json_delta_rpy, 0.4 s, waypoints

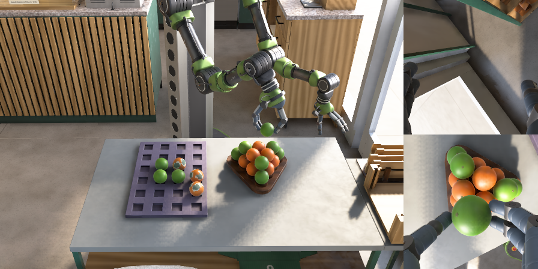R 718 -268 954, 8 -16 -98, -90 -43 0, 45, tips 0 -31 145, 12 31 147, -12 30 146. L 687 222 704, 57 0 -82, -82 0 -57, 126, tips 0 75 145, 12 -74 147, -12 -74 147. Camera 1500 -1181 1781, -64 50 -59, 62 79 -1

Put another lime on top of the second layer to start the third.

{"right": {"position": {"x": 0.7, "y": 4.9, "z": -1.3}, "rotation": {"roll": 0.1, "pitch": -0.1, "yaw": -0.2}, "grip": 0.24, "thumb": {"thumb_x": 0.0, "thumb_y": 5.6, "thumb_z": -1.6}, "index": {"index_x": 0.0, "index_y": -5.1, "index_z": -1.2}, "middle": {"middle_x": 0.0, "middle_y": -4.2, "middle_z": -0.7}}, "left": {"position": {"x": 0.0, "y": 0.0, "z": 0.1}}}
